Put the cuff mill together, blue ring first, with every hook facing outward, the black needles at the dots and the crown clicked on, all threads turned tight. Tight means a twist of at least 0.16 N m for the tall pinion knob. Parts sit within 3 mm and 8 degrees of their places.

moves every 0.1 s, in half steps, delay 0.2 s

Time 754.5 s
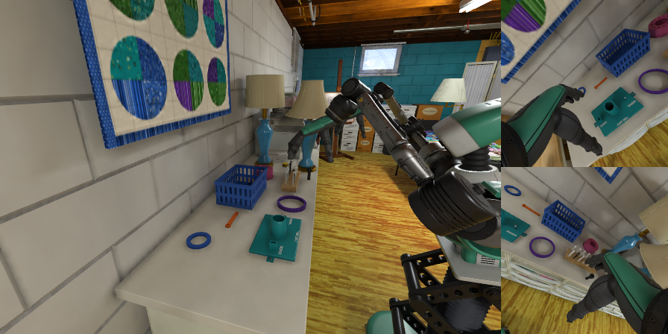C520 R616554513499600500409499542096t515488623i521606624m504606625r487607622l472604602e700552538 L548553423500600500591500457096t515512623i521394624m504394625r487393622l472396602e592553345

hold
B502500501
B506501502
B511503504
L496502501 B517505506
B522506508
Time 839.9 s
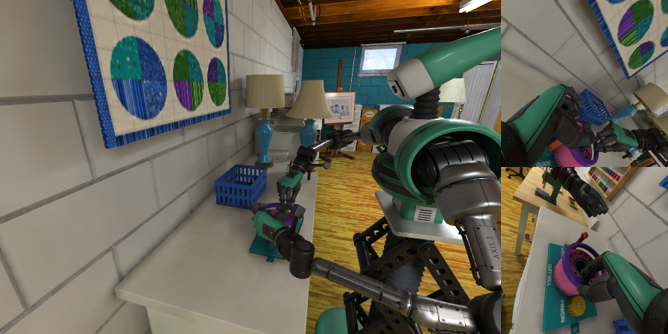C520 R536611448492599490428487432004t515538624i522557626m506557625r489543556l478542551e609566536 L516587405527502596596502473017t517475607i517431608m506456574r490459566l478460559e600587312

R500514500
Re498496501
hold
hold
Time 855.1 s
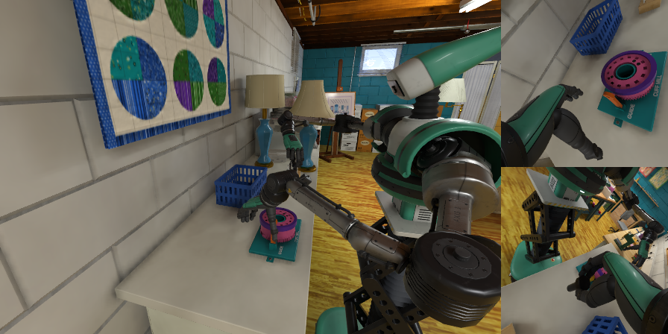C520 R548585494500600500548500413024t515528625i524566625m506567625r490543556l478542551e609547541 L509604401500600500556500417096t515517620i521389622m504388623r488388618l472391599e569563312

R466500426500414500500e399470421
R468500425500414500500e409444414
R467500428499414503500e418430406
R467500428499414503500e433428400
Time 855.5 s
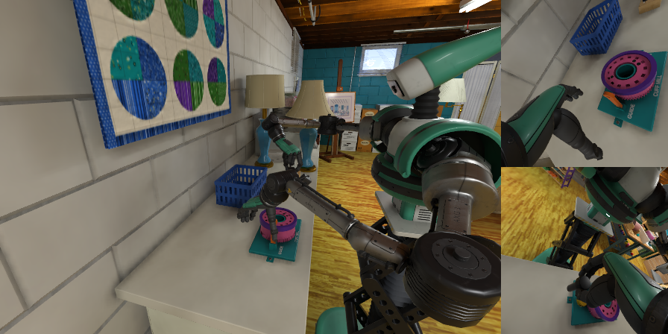C520 R541585478501600500591500458024t515528625i524566625m506567625r490543556l478542551e587542524 L508604401500600500556500417096t515517620i521389622m504388623r488388618l472391599e569563312

R467500428498414501500e444432391 Le500500500
R470516436500422500500e454458395
R476538448500436500500e470492421
R484552463498454501500e479514449
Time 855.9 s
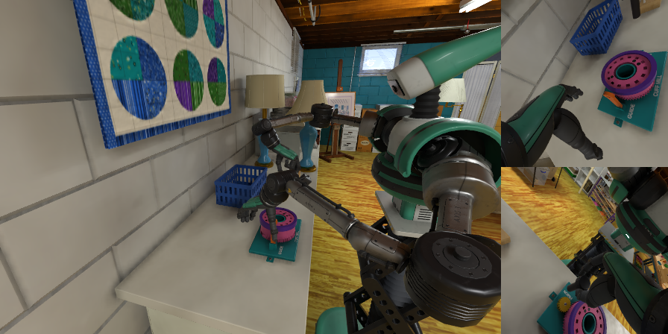C520 R534586464500600500599500517024t515528625i524566625m506567625r490543556l478542551e575529502 L509604401500600500556500417096t515517620i521389622m504388623r488388618l472391599e569563312

R491558480498474501500
R497550492499488503500
R499534498
R500516500
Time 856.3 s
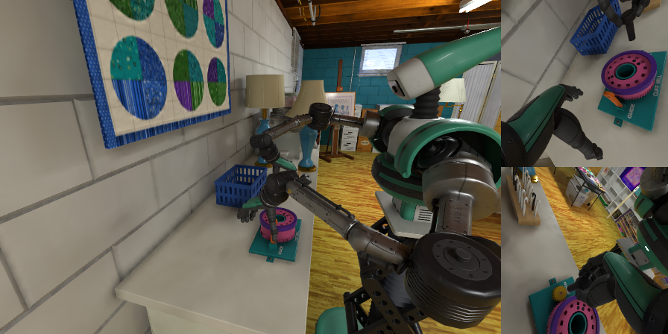C520 R531596459500600500592500539024t515528625i524566625m506567625r490543556l478542551e572533495 L509604401500600500556500417096t515517620i521389622m504388623r488388618l472391599e569563312

R500504500500500500500
R502500499
hold
hold
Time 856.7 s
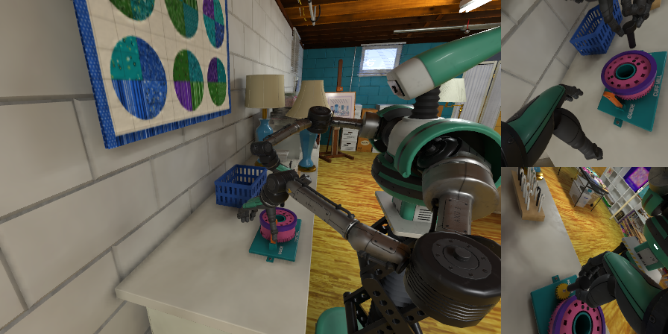C520 R531599458500600500592500540024t515528625i524566625m506567625r490543556l478542551e572535494 L509604401500600500556500417096t515517620i521389622m504388623r488388618l472391599e569563312

hold
R500516500499500498500
R497534499
R497542499501500497500
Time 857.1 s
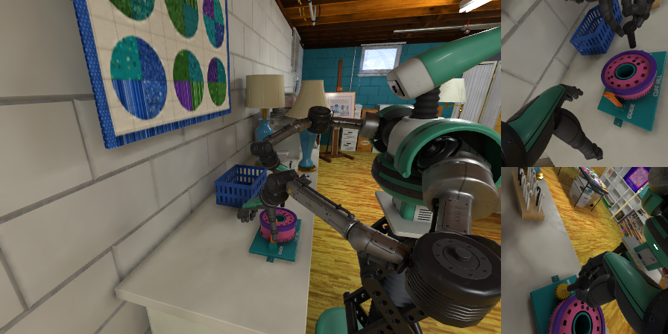C520 R531600458500600500592500540024t515528625i524566625m506567625r490543556l478542551e571535494 L509604401500600500556500417096t515517620i521389622m504388623r488388618l472391599e569563312

R499536498501500497500
R501526497e496512491
R500514500e499500496
R500506500
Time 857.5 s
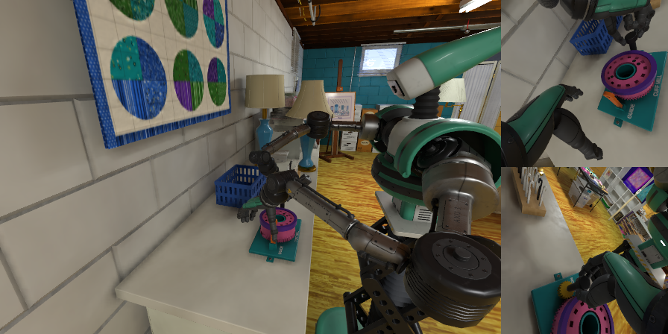C520 R531608458502600500592498540024t515528625i524566625m506567625r490543556l478542551e571540492 L508604401500600500556500417096t515517620i521389622m504388623r488388618l472391599e569563312

hold
hold
hold
hold
R500500500500528500500
